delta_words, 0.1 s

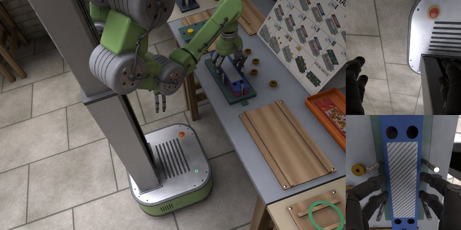R 106 742 781, 0 100 -1, -96 0 -29, 52, tips 19 -34 146, 18 34 147, -18 34 146, -18 -34 146. L -251 1076 952, -27 96 5, 28 12 -95, 126, tips 18 74 147, 18 -74 147, -18 -74 147, -18 74 147. Base. Camera 1601, -12 78 61, 99 15 0

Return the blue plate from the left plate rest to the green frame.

R right 0 open 6t500496500i500504500m500504500r500496500 L right 0 tipaway 0 B500500500
